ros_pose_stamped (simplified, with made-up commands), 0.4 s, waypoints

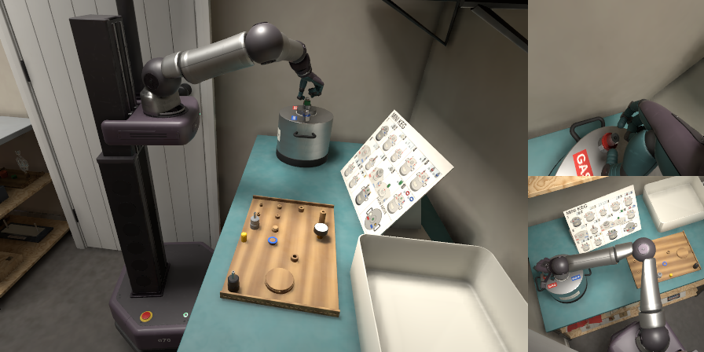R 588 273 1005, -3 9 -100, 87 50 2, 21, tips 17 22 106, 17 72 108, 6 43 73, -10 40 64, -21 40 58. Base. Camera 290 -996 1394, 9 85 -51, 100 -8 4
pose: {position: {x: 0.5879, y: 0.2727, z: 1.0047}, orientation: {x: -0.500, y: -0.865, z: -0.034, w: 0.035}}
gripper: {position: 0.0213}
thumb: {thumb_x: 0.0170, thumb_y: 0.0215, thumb_z: 0.1064}
index: {index_x: 0.0172, index_y: 0.0723, index_z: 0.1076}
middle: {middle_x: 0.0059, middle_y: 0.0435, middle_z: 0.0729}
ring: {ring_x: -0.0097, ring_y: 0.0399, ring_z: 0.0641}
little: {little_x: -0.0214, little_y: 0.0395, little_z: 0.0581}
base: {forward: 0.0000, left: 0.0000, turn_left: 0.000}

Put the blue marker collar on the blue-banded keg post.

pose: {position: {x: 0.5852, y: 0.2659, z: 1.0202}, orientation: {x: -0.511, y: -0.858, z: -0.033, w: 0.035}}
gripper: {position: 0.0211}
thumb: {thumb_x: 0.0172, thumb_y: 0.0208, thumb_z: 0.1062}
index: {index_x: 0.0171, index_y: 0.0727, index_z: 0.1070}
middle: {middle_x: 0.0057, middle_y: 0.0438, middle_z: 0.0733}
ring: {ring_x: -0.0098, ring_y: 0.0399, ring_z: 0.0651}
little: {little_x: -0.0215, little_y: 0.0392, little_z: 0.0592}
base: {forward: 0.0001, left: 0.0000, turn_left: 0.000}
